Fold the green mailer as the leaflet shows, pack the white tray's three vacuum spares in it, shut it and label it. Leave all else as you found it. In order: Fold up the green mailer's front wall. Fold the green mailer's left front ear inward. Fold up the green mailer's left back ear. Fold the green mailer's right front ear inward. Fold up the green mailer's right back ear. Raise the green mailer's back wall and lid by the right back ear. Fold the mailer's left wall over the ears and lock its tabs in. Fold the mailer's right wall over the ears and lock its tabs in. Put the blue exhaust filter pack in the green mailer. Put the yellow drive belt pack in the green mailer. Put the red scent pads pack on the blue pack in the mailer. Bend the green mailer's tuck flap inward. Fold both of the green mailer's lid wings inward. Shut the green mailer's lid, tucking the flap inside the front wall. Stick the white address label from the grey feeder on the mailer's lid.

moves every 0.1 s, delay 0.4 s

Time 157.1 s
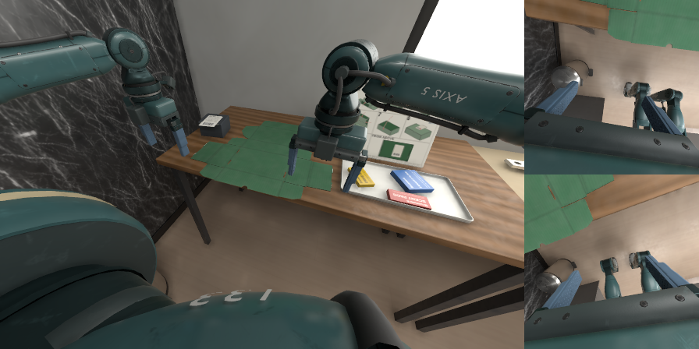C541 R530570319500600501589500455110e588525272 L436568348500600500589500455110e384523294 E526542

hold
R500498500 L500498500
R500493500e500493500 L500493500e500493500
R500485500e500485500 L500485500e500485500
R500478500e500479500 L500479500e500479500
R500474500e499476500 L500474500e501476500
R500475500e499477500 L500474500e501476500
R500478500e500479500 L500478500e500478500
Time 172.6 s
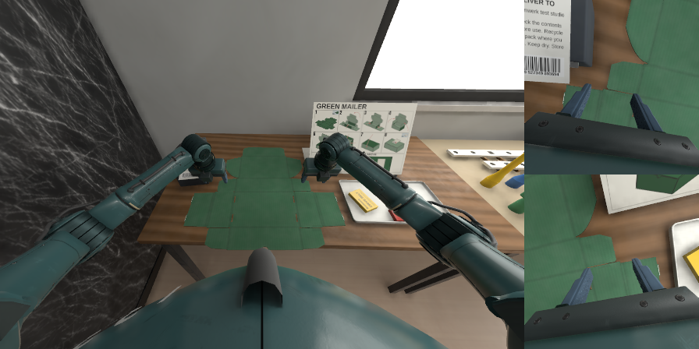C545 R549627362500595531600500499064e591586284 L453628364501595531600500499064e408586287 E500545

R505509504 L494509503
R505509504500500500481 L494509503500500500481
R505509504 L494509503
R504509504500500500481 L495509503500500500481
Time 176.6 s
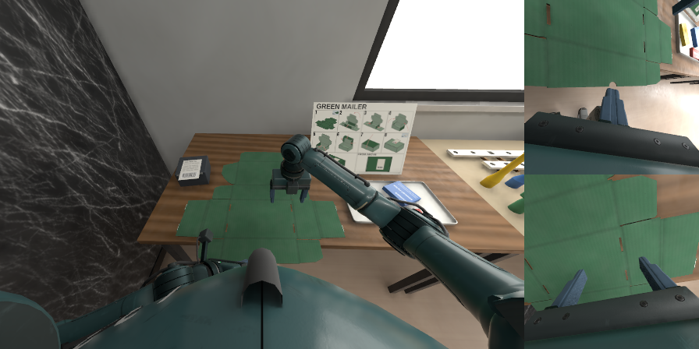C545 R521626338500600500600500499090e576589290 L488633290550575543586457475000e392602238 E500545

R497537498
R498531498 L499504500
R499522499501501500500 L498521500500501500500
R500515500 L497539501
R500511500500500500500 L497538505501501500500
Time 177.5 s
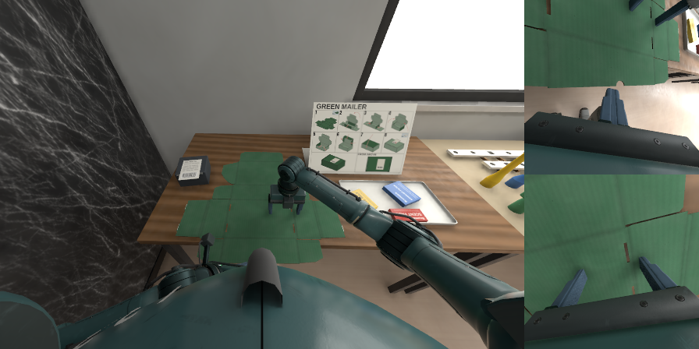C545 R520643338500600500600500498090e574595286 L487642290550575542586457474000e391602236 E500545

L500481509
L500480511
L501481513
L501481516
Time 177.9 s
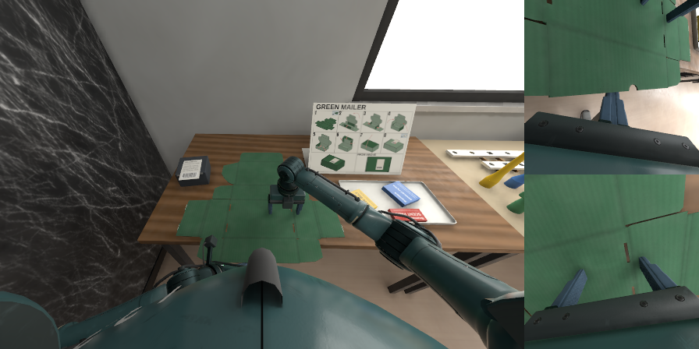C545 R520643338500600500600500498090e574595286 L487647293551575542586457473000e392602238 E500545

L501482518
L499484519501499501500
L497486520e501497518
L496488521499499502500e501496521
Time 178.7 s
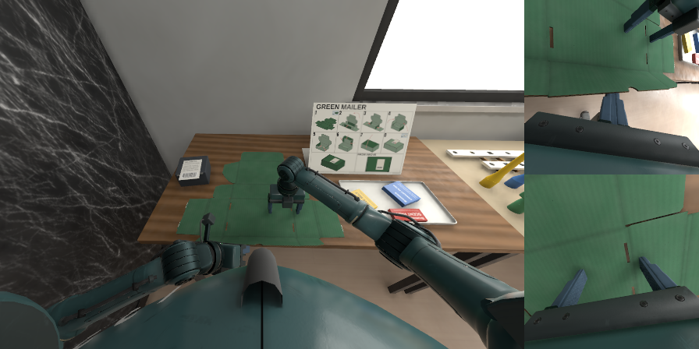C545 R520643339500600501600500497090e573595286 L487633302550576542587457474000e392601247 E500545

L500499526486499500500
L500503525486500501500
L500506524487500501500
L499509523487500500500
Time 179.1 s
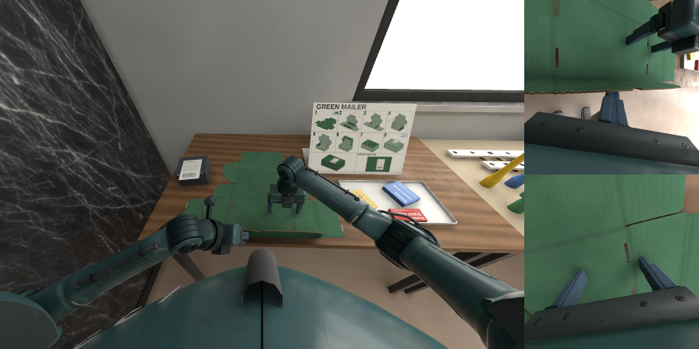C545 R520643339500600501600500496090e573595286 L486629310548581534588457479000e394599258 E500545

L499511521488499500500
L499507514493499501500
L499502505499500500500
L495494490505500498500
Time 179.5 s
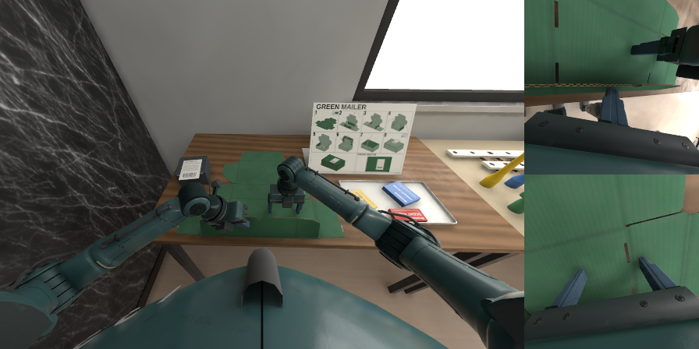C545 R520643339500600501600500496090e573595286 L486630319547587516588454488000e400598269 E500545

L490488476508500497500
L481491468509500498500
L473498469509499499500
L467504474508499500500
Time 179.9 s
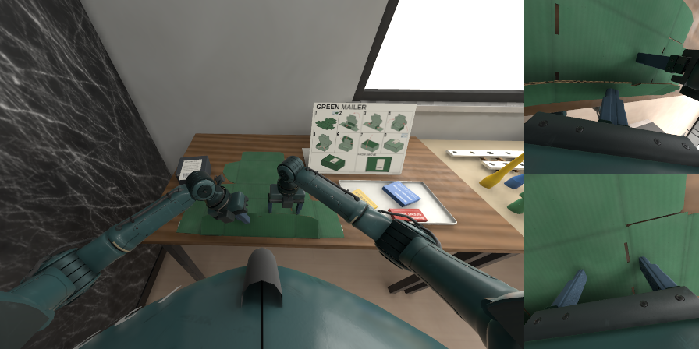C545 R520643339500600501600500497090e573594287 L486633323548588506588453494000e404597273 E500545

L465508478505500500500
L463511481502501500500
L462514484501501499500
L461515493500501495500
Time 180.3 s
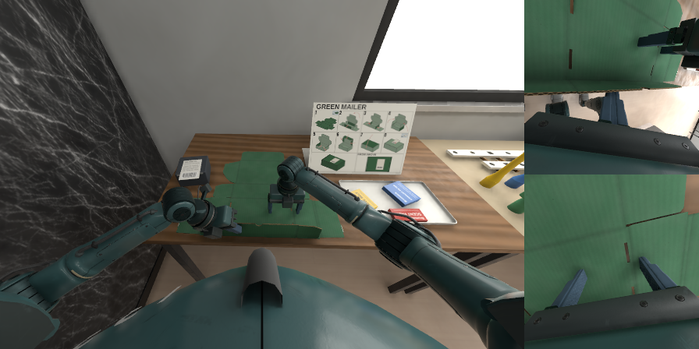C545 R520643339500600501600500497090e573594286 L479629312550585517586451488000e391595260 E500545

L463514501499502492500
L476508504
L491503503500501498500
hold
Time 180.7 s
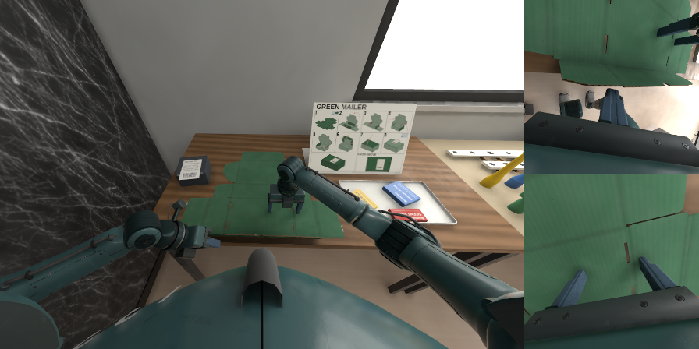C545 R520643339500600501600500497090e574595286 L463633303551583522586451485000e376583245 E500545

hold
hold
hold
hold
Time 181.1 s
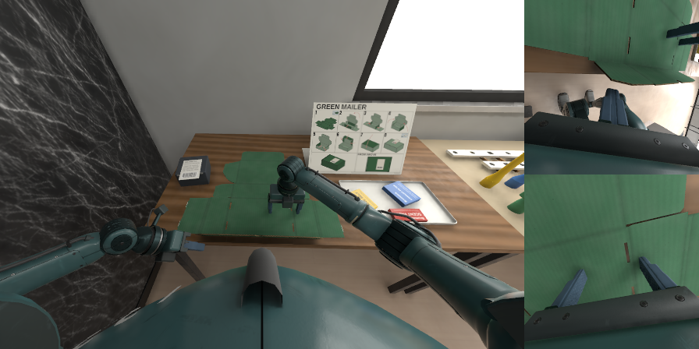C545 R520643339500600501600500497090e574594286 L453637303558579520582445483000e370573241 E500545

L501501502
hold
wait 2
L497498510500501500500
L494495519499502500500
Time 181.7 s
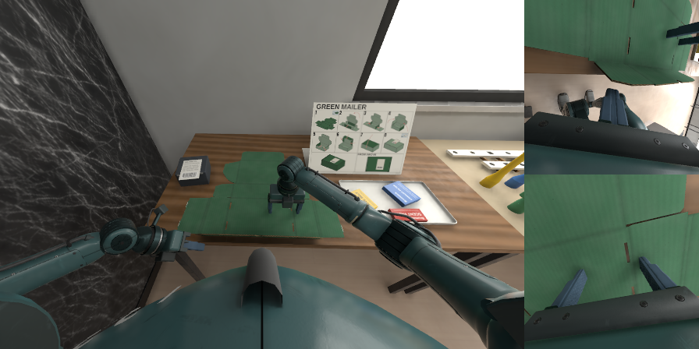C545 R520643339500600501600500497090e573594286 L453637303558579520581445483000e370573241 E500545

L494493524497501500500
L496492524495500500500
L500492523493500500500
L505492523493501501500
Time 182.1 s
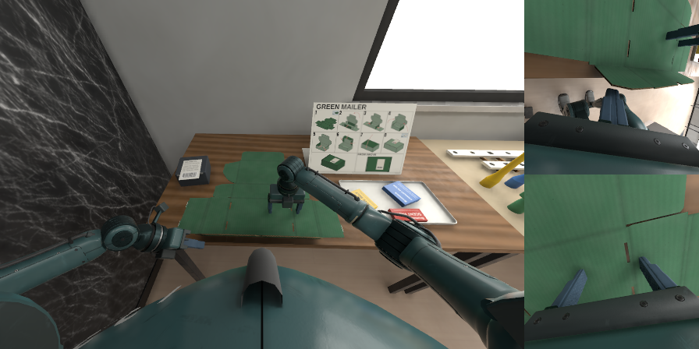C545 R520643339500600501600500497090e573595286 L452636306558579519581445482000e371574242 E500545

L510492522493500501500
L514492520493500500500
L517494517493500500500
L520495514493500500500
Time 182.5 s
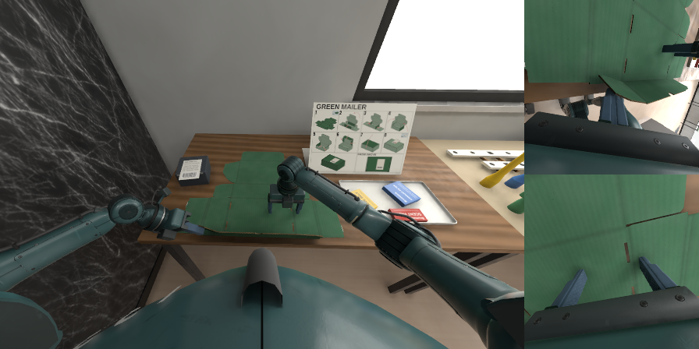C545 R520643339500600501600500497090e574594286 L451633315558580512581443486000e374578248 E500545

L522497510493500500500
L524498506493500500500
L524500502492500501500
L524501499492500501500
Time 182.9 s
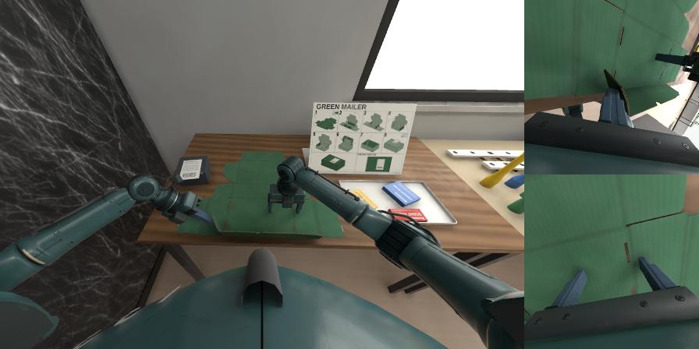C545 R520643339500600501600500497090e574594286 L457629323558582504582443492000e381584259 E500545

L524503495493500500500
L522504491493499500500
L519506487494499500500
L516507485496500500500
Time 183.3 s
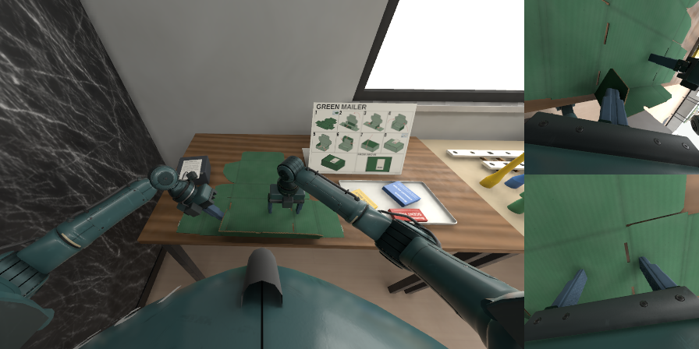C545 R520643339500600501600500497090e574594286 L467629324557582494582443498000e389588268 E500545

L509506490
L502502498
L490497510502500500500
L481495521505500501500
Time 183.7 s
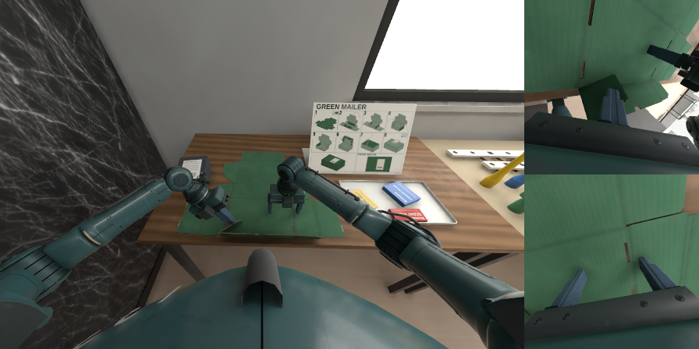C545 R520643339500600501600500497090e573594286 L476630320557581488582443504000e394591272 E500545

L478495533507500506500
L480497541507501512500
L482500545507501516500
L481504544507500517500
